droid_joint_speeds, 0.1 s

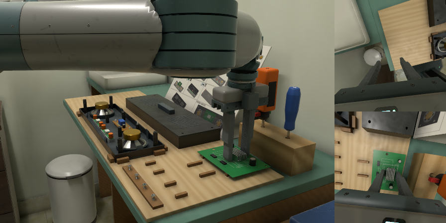R joints 94 55 -101 92 -88 82 -45, 633 -395 834, 0 0 -100, 99 -14 0, 42. L joints 98 62 -87 102 96 -98 25, 574 411 952, 0 0 -100, -27 -96 0, 70. Torso joints 611. Base. Camera 97 -878 1167, 54 78 -31, 82 -57 -1

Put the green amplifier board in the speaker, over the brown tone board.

[0.00, 0.00, 0.00, 0.00, 0.00, 0.00, 0.00, 0.87, 0.00, 0.00, 0.00, 0.00, 0.00, 0.00, 0.00, 0.45, 0.000, 0.000, 0.000, 0.00]
